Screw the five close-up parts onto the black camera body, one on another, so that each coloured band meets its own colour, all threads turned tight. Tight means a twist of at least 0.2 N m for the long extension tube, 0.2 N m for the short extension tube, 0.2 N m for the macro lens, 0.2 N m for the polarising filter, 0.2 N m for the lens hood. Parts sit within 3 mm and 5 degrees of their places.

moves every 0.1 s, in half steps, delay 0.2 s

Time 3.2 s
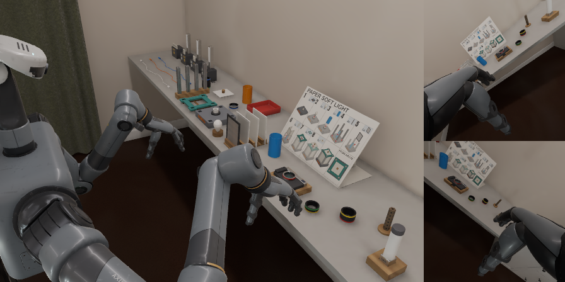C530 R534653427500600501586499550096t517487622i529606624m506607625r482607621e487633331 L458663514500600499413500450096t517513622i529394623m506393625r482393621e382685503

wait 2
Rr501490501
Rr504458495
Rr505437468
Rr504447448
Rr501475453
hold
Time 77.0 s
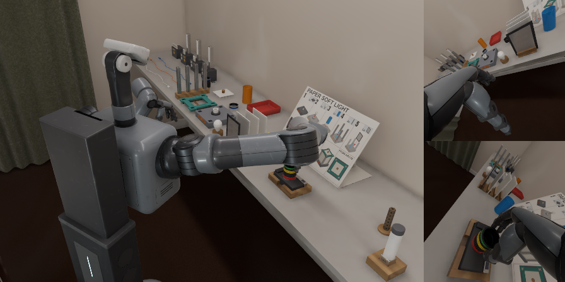C530 R574700548501600500470500595055t517511623i527582624m506582624r487541565e554618450 L445682601500600500446500416096t517513622i529394623m506393625r482393621e383705556

R498500500500392500500
R496500500498390500500e503528602
R498500498498390498500
R500500498498390498500e487518596
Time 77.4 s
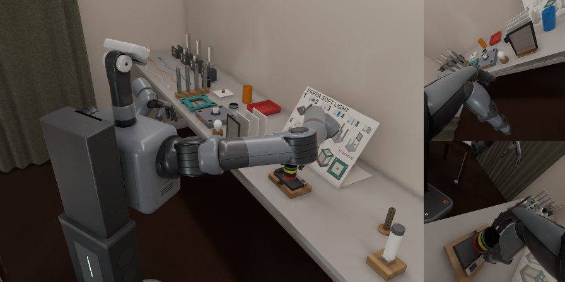C530 R574700548500600501412500548055t517511623i527583624m506582624r487540566e558627465 L446682601500600500446500416096t517513622i529394623m506393625r482393621e383705556

R500502496498392498500
R500500498498402496500e484504563
R500500498496420496500
R500498498496456496500
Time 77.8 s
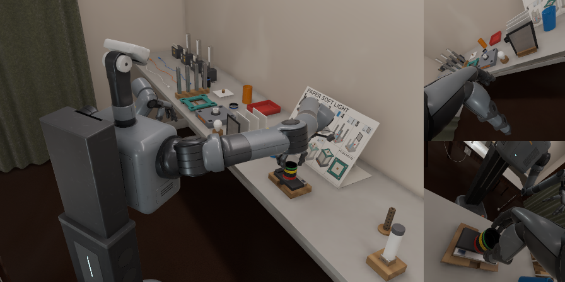C530 R574700548499600502409500459055t517511623i527583624m506582624r487540566e555631488 L445682601500600500446500416096t517513622i529394623m506393625r482393621e383705556

R500500498498486498500
hold
hold
hold
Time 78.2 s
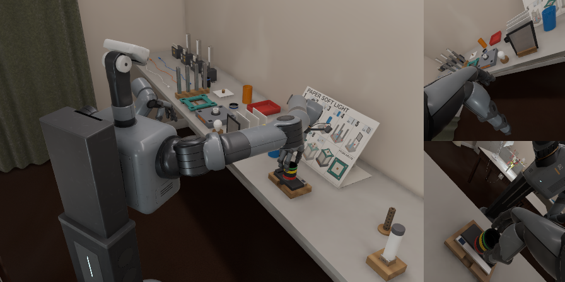C530 R574700548500600500424500435055t517511623i527583624m506582624r487540566e554631491 L445682601500600500446500416096t517513622i529394623m506393625r482393621e383705556

R500500500t500501500i500499500
Rt500506500i499495500m500496500 L500500500
hold
Ri500495500m500496500
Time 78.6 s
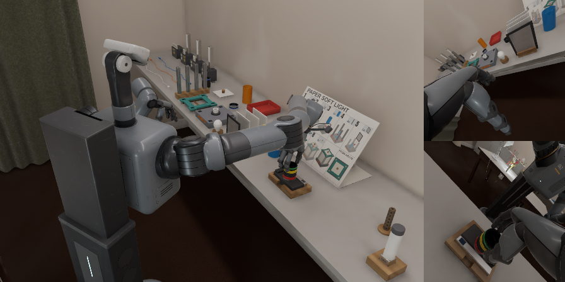C530 R574700548500600500424500435055t517511623i527583624m506582624r487540566e554631491 L445682601500600500446500416096t517513622i529394623m506393625r482393621e383705556

Rt500504500i500501500m500501500
Ri500498500m500498500
Rt501512499i500494500m500494499r500500498
Rt502519497i499489499m500490498r500500497
Rt502520496i499489499m500490498
R500500500500520500500t502521496i499488499m500489498r500500497
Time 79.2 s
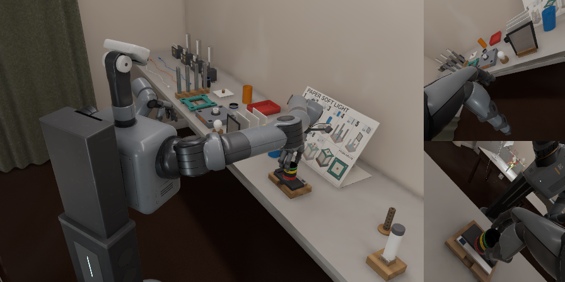C530 R574700548500600500424500435045t516517623i526579625m506579624r487540565e554631491 L446682601500600500446500416096t517513622i529394623m506393625r482393621e383705556

R500500500500552500500i499488498r500500497
R500500500500578500500e511492462
R502500502502596500500r500500497
R502500502502606500500
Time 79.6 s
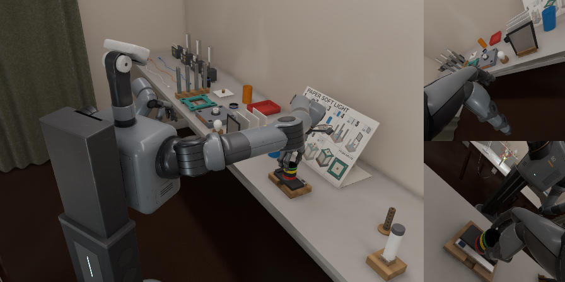C530 R574700548500600500409500458044t516518623i526578625m506578624r487540561e555631486 L445682601500600500446500416096t517513622i529394623m506393625r482393621e383705556

R504500502502608502500e509474410
R504500502502608502500r500501498
R504502502500606500500
R504502502500606500500
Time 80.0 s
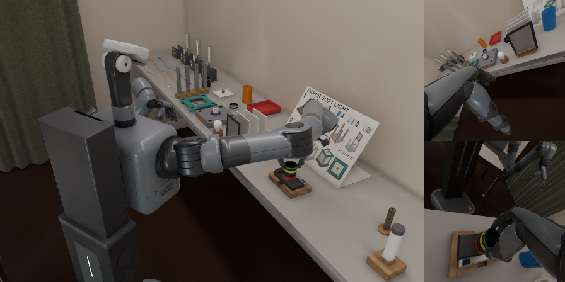C530 R574700548500600500403500526044t517518624i526578625m506578624r487540559e557627473 L445682601500600500446500416096t517513622i529394623m506393625r482393621e383705556

R506504500500604500500r500501499e483468419
R506506500502596500500
R506506500502576498500
R508506500500564498500
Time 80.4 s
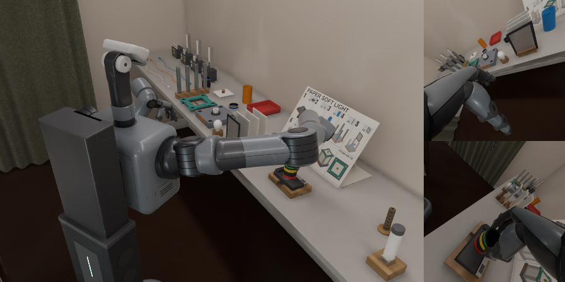C530 R574700548500600499459501591044t517518624i526578624m506578624r487542557e554620450 L445682601500600500446500416096t517513622i529394623m506393625r482393621e383705556

R508508500500560498500
R508508498502560498500
R506508498502560500500
R508508500502560500500
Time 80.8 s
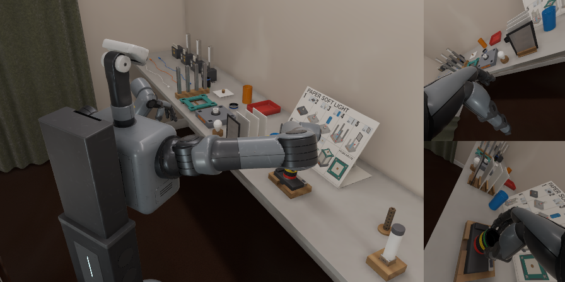C530 R573700548500600499507501600044t518518624i526578624m506577624r487542557e552618444 L445682601500600500446500416096t517513622i529394623m506393625r482393621e383705556

R508508500500564498500e502500504
R508508500500576498500t500521496r500501499e505498516
R508506500502588498500e511506530
R508506500502598496500e516508549
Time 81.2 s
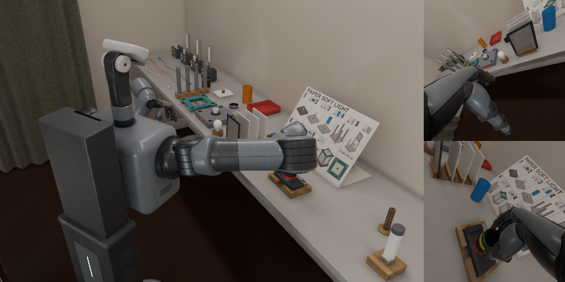C530 R573700548499600499546501589044t518517624i526578624m506577624r487542557e552619443 L445682601500600500446500416096t517513622i529394623m506393625r482393621e383705556

R508506500500604496500e518506573
R508504500500608498500t500523495i500491499m500493498e515504591
R508504500498608498500
R506502500498608498500
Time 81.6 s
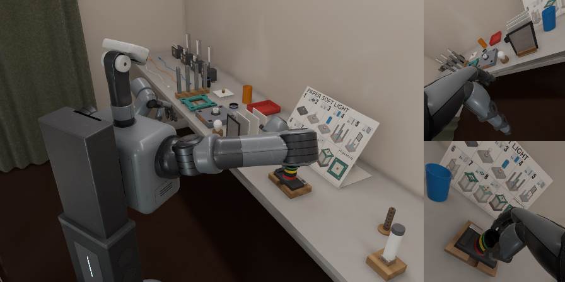C530 R573700549499600501596501527044t516515624i526576624m506575624r486543556e556620458 L445682601500600500446500416096t517513622i529394623m506393625r482393621e383705556

R504502500498606500500
R504502502498592500500t505523496e495512580
R504502502498572498500
R502500502498556498500t508523496
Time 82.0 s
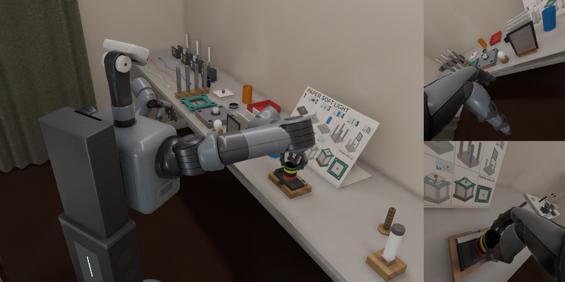C530 R574700549499600501586501449044t512516623i526576625m506577624r486543556e556622477 L445682601500600500446500416096t517513622i529394623m506393625r482393621e383705556

R502502502498542500500
R504500502500524500500
R504500502500510500500t511523496m500490498
hold
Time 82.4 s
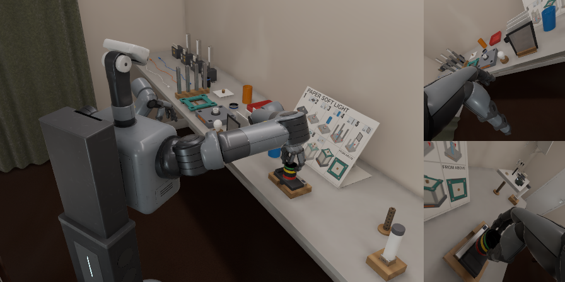C530 R574700549500600500561500421044t511517623i526576625m506577624r486543556e555624483 L445682601500600500446500416096t517513622i529394623m506393625r482393621e383705556

hold
R502502502500512500500
R502502502500522500500
R502502502500524500500t511523496
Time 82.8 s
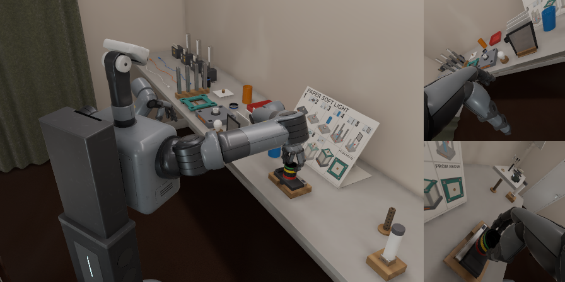C530 R574700549500600500560500420044t512517623i526576625m506577624r486543556e555624484 L445682601500600500446500416096t517513622i529394623m506393625r482393621e383705556

R504502504500522500500e496500514
Rt513522496
R502500502
R502500502500502500500t504520495
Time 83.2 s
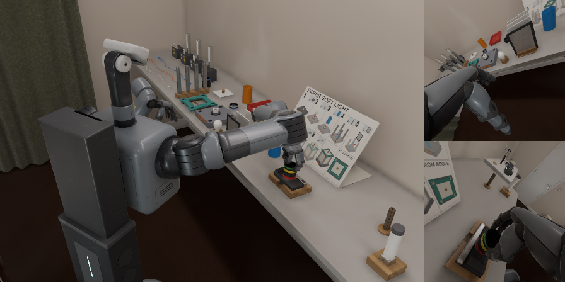C530 R574701549500600500546500411043t518518624i526576625m506578624r486543556e554624486 L445682601500600500446500416096t517513622i529394623m506393625r482393621e383705556

hold
R502500502500502500500
R502500502500510500500
R502500502500520500500e493492516
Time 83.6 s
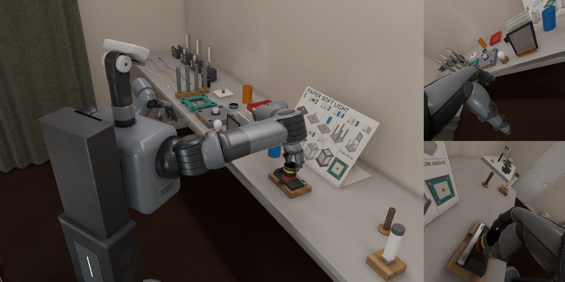C530 R574701549500600500545500411042t519519623i526576625m506578624r486543556e554625487 L445682601500600500446500416096t517513622i529394623m506393625r482393621e383705556

R502498502500524500500e491486520
R500498502500520500500e491484518
R498498502500512502500t504520496m500487497
hold
